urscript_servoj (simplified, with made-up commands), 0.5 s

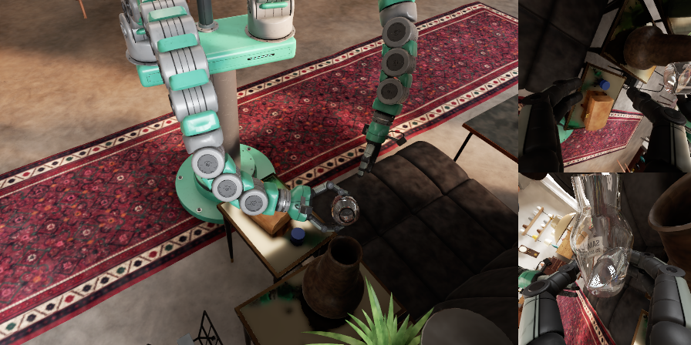R joints -10 27 4 18 103 22 -15, 789 133 740, 35 91 -22, 59 -39 -71, 61, tips 0 -41 145, 12 38 147, -12 38 147. L joints -9 15 36 22 -25 9 99, 661 285 703, 34 -39 -86, 54 -66 52, 64, tips 0 41 145, 12 -40 146, -12 -40 147. Camera 1225 -257 1511, -62 23 -75, 34 94 0
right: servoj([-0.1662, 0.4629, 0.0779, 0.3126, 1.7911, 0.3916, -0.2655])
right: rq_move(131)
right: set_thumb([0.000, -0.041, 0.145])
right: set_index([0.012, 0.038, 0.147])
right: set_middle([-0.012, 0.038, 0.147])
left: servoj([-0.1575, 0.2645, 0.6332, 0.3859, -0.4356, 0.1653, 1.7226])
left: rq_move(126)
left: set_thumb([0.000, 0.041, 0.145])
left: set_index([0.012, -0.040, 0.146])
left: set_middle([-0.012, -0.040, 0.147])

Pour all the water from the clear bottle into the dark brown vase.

right: servoj([-0.1727, 0.4715, 0.0699, 0.2953, 1.8053, 0.3912, -0.1437])
right: rq_move(161)
right: set_thumb([0.000, -0.011, 0.138])
right: set_index([0.012, 0.014, 0.141])
right: set_middle([-0.012, 0.014, 0.141])
left: servoj([-0.0521, 0.2553, 0.6405, 0.3690, -0.2181, 0.2126, 1.4388])
left: set_thumb([0.000, 0.042, 0.145])
